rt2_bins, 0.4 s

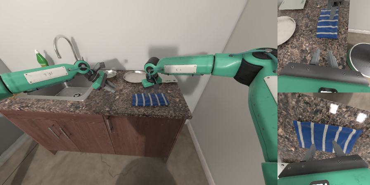R 655 -125 976, 15 -7 -99, -26 96 -11, 56. L 667 119 1018, 12 -67 -73, -98 5 -20, 26. Camera 143 -5 1381, 79 -6 -61, -7 -100 0

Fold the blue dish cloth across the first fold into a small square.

0 135 134 122 137 149 80 124 128 128 128 128 128 128 194
